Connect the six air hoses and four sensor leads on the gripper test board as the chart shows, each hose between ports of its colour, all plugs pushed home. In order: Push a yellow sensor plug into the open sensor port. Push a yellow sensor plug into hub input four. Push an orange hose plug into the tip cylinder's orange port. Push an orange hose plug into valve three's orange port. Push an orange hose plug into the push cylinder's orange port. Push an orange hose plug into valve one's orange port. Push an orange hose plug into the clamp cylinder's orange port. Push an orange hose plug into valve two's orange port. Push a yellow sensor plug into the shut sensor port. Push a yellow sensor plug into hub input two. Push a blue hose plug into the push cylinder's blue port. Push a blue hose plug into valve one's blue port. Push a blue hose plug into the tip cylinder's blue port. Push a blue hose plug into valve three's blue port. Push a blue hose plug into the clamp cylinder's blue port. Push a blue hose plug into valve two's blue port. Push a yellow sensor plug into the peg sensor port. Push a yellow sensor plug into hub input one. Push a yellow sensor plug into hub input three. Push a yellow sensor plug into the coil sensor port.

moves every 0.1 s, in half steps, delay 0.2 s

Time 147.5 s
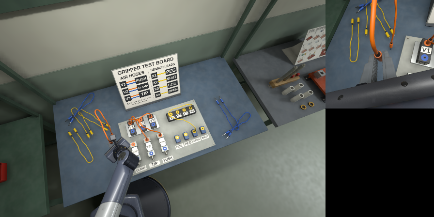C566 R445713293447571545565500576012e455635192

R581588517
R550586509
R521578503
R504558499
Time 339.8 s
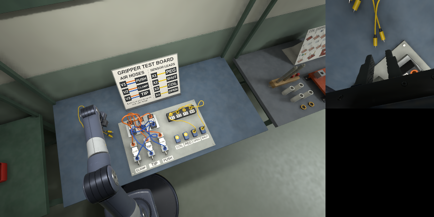C566 R421734318499600500518500598024e453649245

B500526500
hold
hold
hold
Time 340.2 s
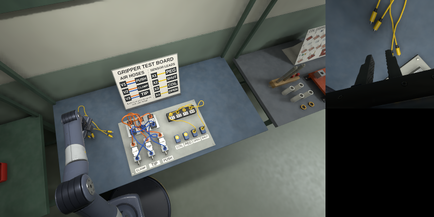C566 R404734312500600500517500598024e437649239

hold
R513504504499504492500
R530510510498508484500
R536514511495512477500
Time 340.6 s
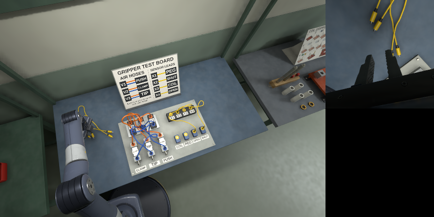C566 R404734312500600500517500598024e437649239

R540516511492516469500
R540522511488520461500
R540530509486524456500
R533538503484524456500
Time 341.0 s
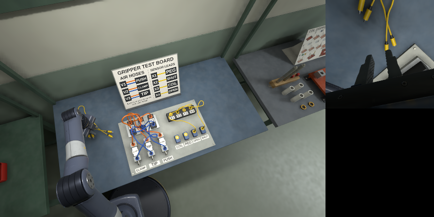C566 R411737315516599495526500596024e434652245

R526542498482522458500
R516552498488514471500
R508558499
R506548497500500498500
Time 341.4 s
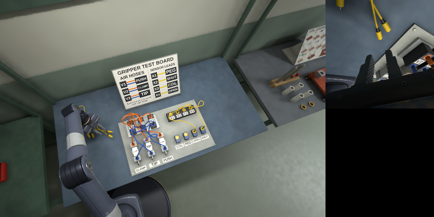C566 R418744316545587478543500590024e426666257

R504532497
R502516500
hold
hold
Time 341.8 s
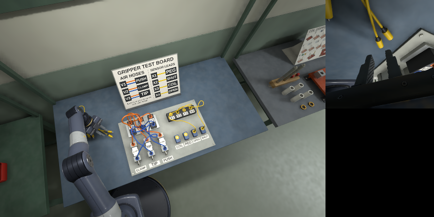C566 R419755316549584476545500589024e424671262

R505508495500502502500
R511520494
R519530493501502504500
R521534491503502504500
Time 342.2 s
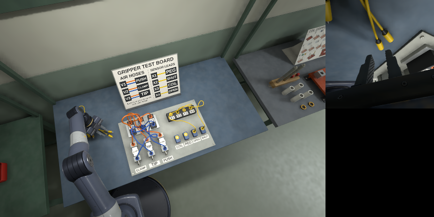C566 R420756316548584475546500589024e424672262

R517532492
R511528494
R508522497
R508522497498500500476
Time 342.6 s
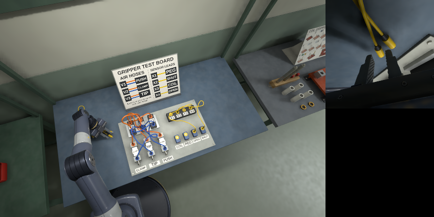C566 R423764314546585476547500588024e426672263

R508522499
R504504499500500502500
hold
hold
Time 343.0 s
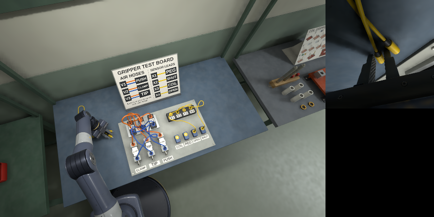C566 R424767314547585475547500588015e426673264

hold
R500478498
R500454498
R502426498
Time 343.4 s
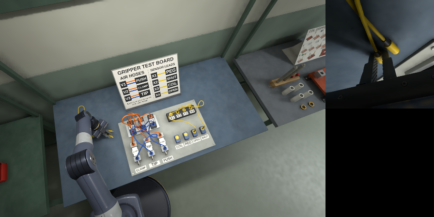C566 R425767314546585476547500588012e426673264

R505406493
R510388484503500506500
R515378476506500511500
R520374467511502521500
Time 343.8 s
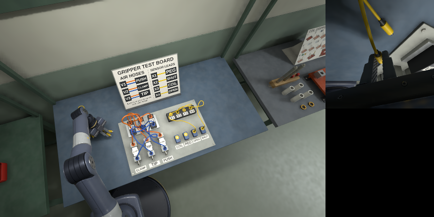C566 R425753314546586476547500588012e428666259

R519382461514500528500
R520382459517500534500
R522384458519500538500
R524382456520502540500
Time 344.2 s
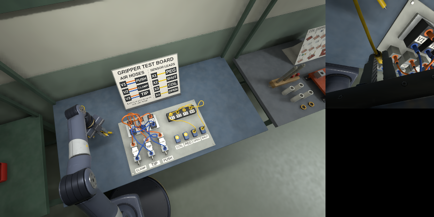C566 R428726307532593483547500588012e438649242

R522384456520502540500
R520382459521504537500
R520378459521512537500
R522378458523522537500
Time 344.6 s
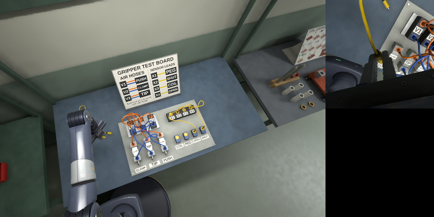C566 R433701297504600498547500588012e451638218

R525380462525532537500
R526378466527536535500
R528376472529536532500
R533376479530536530500
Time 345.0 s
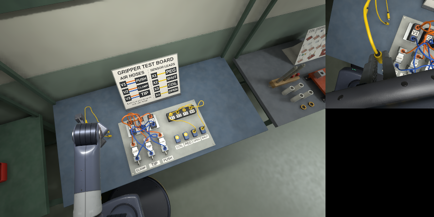C566 R438675288477596518561500580012e456635196

R538370486534538529500
R542370494536538527500
R544370500538538523500
R553372507537536519500
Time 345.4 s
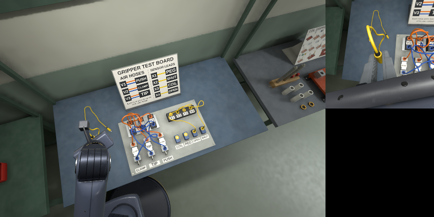C566 R445647283465581548580500560012e453636181

R566376509532536514500
R586394508521538507500
R606416505508538503500
R624450503500538500500
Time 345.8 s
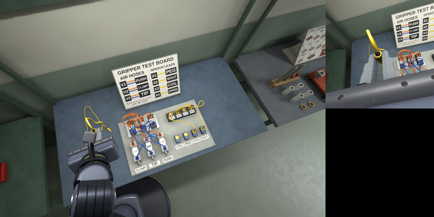C566 R456619283471560575593500536012e449637179

R637476501500538498500
R641500498500538498500
R641518498500536500500
R631540498500530500500
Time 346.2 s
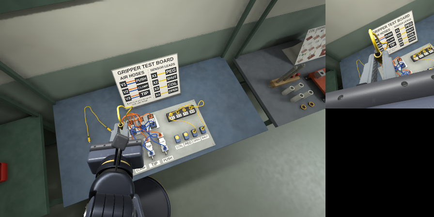C566 R481606283493556582600500509012e452635190

R621556497498524498500
R595562499498518498500
R567560501
R544548500500504500500
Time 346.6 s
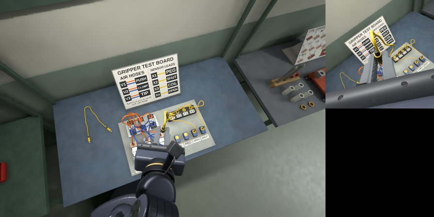C566 R508613283511556582599500486012e454635194

R530534500
R514516500
R504506499
hold
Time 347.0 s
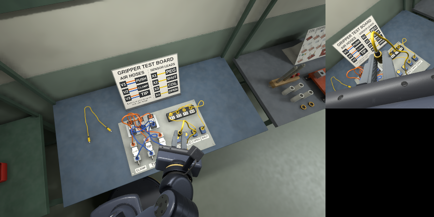C566 R519623283515556582598500482012e454635194

hold
hold
hold
R498500502
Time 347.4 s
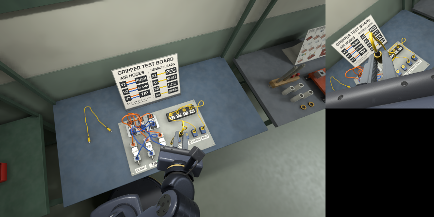C566 R520623282515556581598500482012e454635194

R498502502
hold
hold
hold
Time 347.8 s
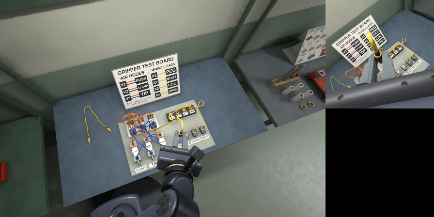C566 R520624283515556581598500482012e453635194

hold
hold
B500498500
B500490500
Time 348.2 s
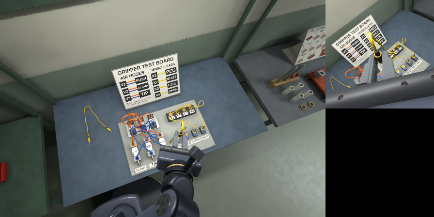C566 R520624283515556581598500482012e453635194

R502500502 B500476500
B500461500
B500450500
B500446499
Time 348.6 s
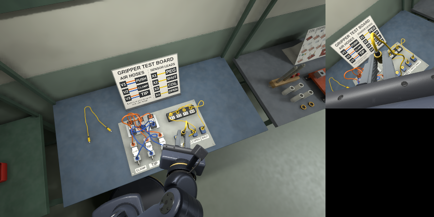C566 R523623284515556581598500482012e458635196

B500448499
B500454500
B501465500
B501481500
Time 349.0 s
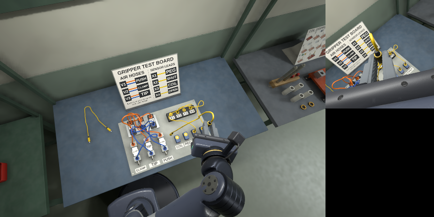C566 R546624292515556581598500482012e479635203

R492498499500502498500
hold
R498498498
hold
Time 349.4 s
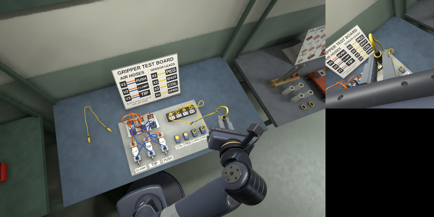C566 R555624296515556581598500481012e488635207

hold
hold
hold
hold
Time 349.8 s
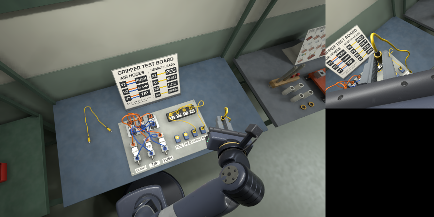C566 R555624295516556581598500481012e488635207

hold
hold
R516510512
R536520523
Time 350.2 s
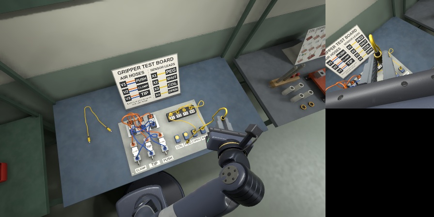C566 R555624295516556581598500481012e488635207

R556528537
R569534545
R587540556
R598542563
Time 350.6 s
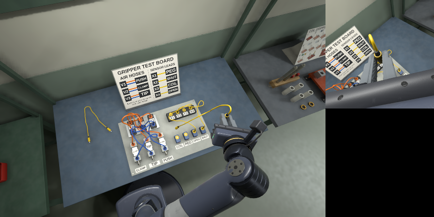C566 R561627300516557581598500481012e493635210

R602544566
R600542567502500500500
R598544565
R598550563
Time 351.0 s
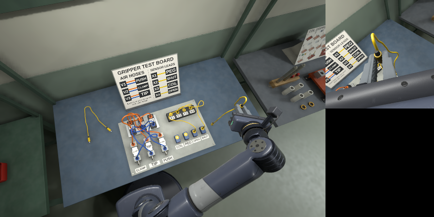C566 R582636313515557581598500481012e511639223

R589560558
R580574553
R560594540
R534606524
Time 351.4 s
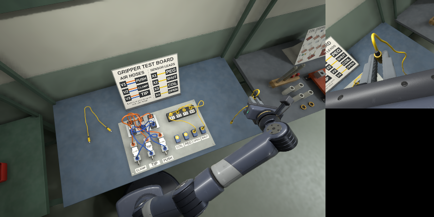C566 R603647327515557581598500482012e532650237

R494604503
R462600489
R434594479
R422590477
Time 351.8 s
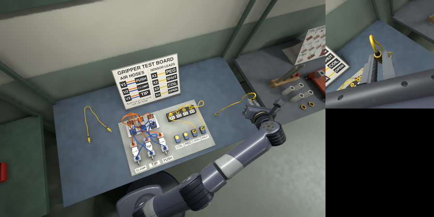C566 R611670334515556581598500482012e535653239

R412588474
R407586473
R405584473
R406584475
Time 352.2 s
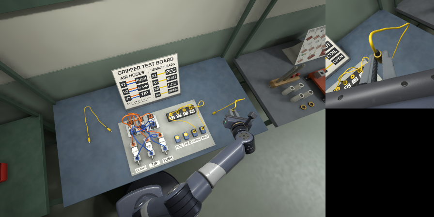C566 R596690329516555582598500481012e521643231

R405586473
R405586473
R408586475
R414586476
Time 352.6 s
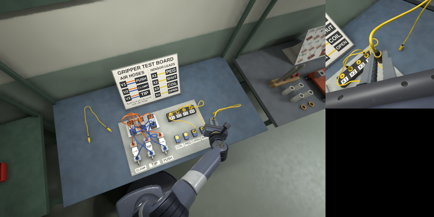C566 R575709324516555582598500481012e510639226

R426582478498500500500
R439578482
R456574486498498500500
R468570490
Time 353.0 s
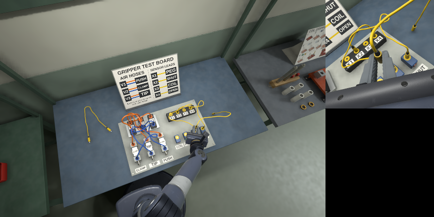C566 R557728318516556582598500481012e506638225

R483566494
R494560499
R498546500
R500530500
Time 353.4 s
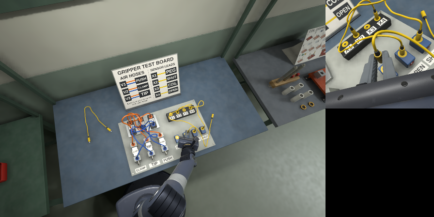C566 R550743316515556581598500482012e511641233

R500514498
hold
hold
hold
